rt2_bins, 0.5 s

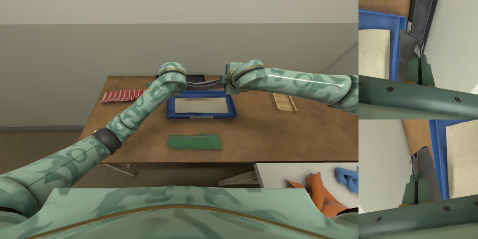R 580 -204 178, 74 -1 -68, -68 -2 -74, 3. L 573 19 178, 74 0 -67, 67 -1 74, 3. Base. Head 0 58. Camera 140 -1 546, 53 0 -85, 0 -100 0

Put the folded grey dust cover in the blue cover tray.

0 128 128 128 128 128 128 254 128 128 128 128 128 128 255 134 121 128 128 128
